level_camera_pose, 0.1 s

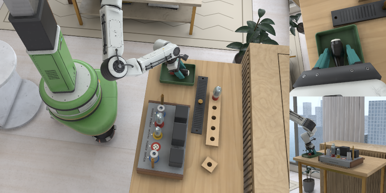R 159 1398 933, 49 87 -9, -17 0 -98, 53. Base. Camera 1427, -3 87 49, 100 3 0
R540849483549587491483500402053 B500500500

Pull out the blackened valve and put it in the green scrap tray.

R540849483549587491483500402060
